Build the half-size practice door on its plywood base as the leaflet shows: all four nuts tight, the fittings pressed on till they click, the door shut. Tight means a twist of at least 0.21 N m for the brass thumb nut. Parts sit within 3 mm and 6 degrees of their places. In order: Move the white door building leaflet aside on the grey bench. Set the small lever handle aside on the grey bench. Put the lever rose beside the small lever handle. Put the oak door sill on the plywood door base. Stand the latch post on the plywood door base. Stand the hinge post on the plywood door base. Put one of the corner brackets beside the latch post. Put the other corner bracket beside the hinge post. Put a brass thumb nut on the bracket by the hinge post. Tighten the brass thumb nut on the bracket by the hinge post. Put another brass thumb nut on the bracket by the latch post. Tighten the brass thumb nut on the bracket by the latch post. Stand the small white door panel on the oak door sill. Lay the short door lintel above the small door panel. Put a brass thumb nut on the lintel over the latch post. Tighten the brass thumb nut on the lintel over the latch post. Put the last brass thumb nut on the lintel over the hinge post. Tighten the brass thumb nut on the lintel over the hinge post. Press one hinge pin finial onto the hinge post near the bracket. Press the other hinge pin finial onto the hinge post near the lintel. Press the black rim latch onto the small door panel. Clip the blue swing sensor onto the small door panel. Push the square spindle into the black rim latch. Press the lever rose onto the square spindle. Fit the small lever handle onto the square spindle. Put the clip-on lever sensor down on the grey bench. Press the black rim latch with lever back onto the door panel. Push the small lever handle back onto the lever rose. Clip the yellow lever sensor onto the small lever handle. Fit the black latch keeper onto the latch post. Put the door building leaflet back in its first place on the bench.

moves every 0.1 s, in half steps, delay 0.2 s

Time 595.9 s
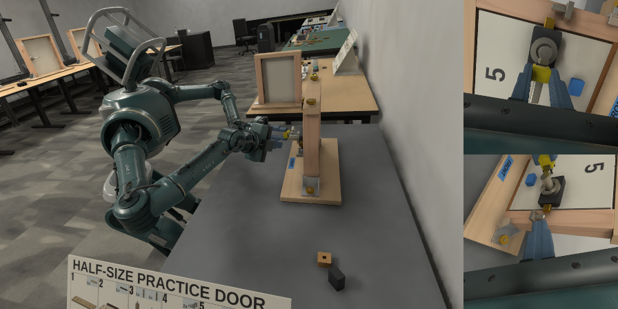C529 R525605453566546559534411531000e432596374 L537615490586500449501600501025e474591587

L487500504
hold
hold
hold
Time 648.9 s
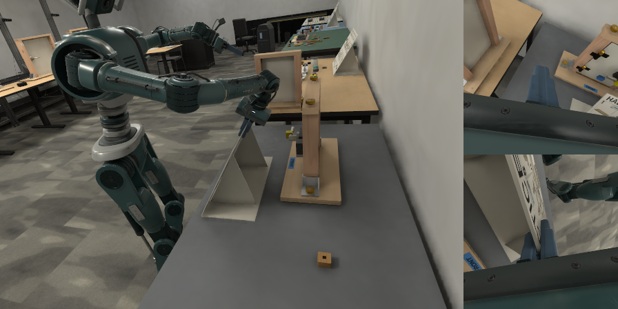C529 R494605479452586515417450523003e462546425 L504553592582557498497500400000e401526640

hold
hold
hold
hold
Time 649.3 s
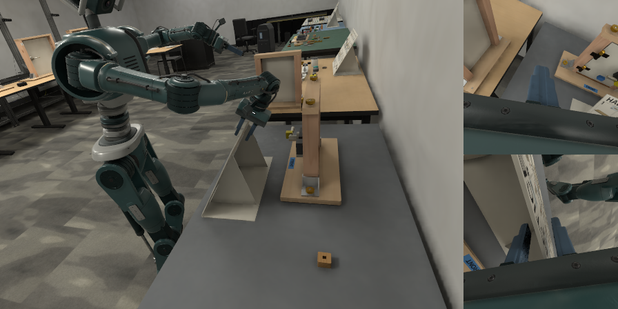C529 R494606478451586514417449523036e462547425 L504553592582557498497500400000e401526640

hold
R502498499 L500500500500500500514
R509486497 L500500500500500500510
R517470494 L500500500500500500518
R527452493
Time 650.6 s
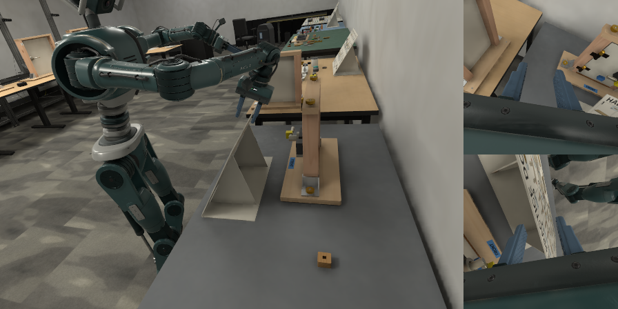C529 R498584466463592511411462525045e459534413 L504553592582557498497500400045e401526640

R441464418489500466500
R445466423492500469500
R451472434493500473500
R465478451493500479500
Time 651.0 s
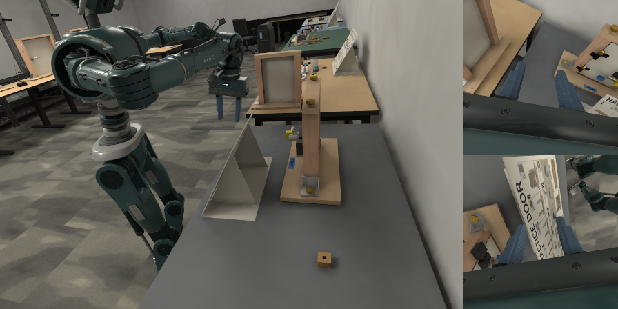C529 R486576449489599503404489527045e442529391 L504553591582557498497500400045e401526640

R476484466494500487500
R487492481497500492500
R496498493499500498500
hold
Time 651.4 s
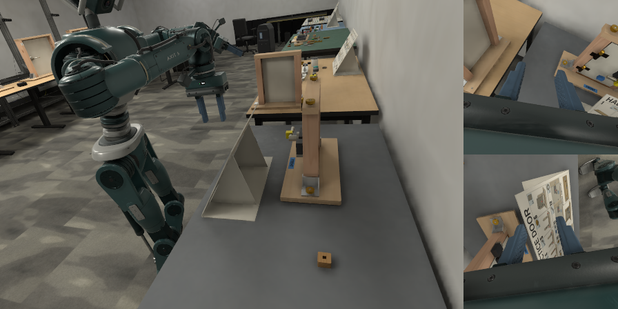C529 R477571437506600498404506527045e427527381 L504553591582557498497500400045e401526640

hold
hold
hold
hold
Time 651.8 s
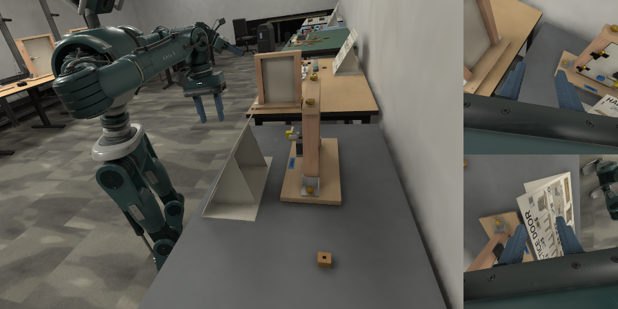C529 R477571437507600498404507527045e425527380 L504553592582557498497500400045e401526640

hold
hold
hold
hold
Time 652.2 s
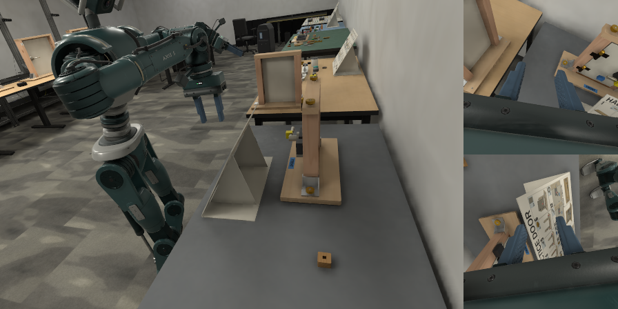C529 R477571437507600498404507527045e425527380 L504553591582557498497500400045e401526640

hold
hold
hold
hold
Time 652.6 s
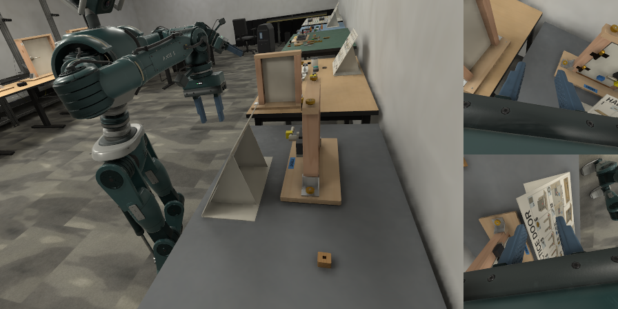C529 R477571437507600498404507527045e425527380 L504553591582557498497500400045e401526640

done
